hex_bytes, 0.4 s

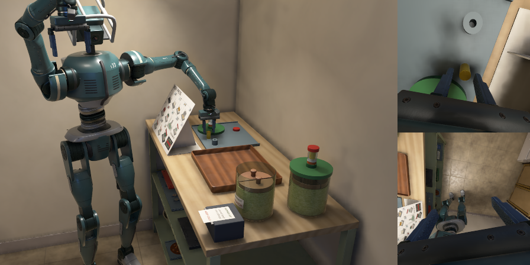R -447 248 1367, 0 100 0, -78 0 -63, 110. L 61 806 2009, 0 100 -1, -97 0 -26, 42. Base. Camera 1721, 0 38 93, 100 0 0

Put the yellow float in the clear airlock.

800800800800800800000800800800800800800D27800800800
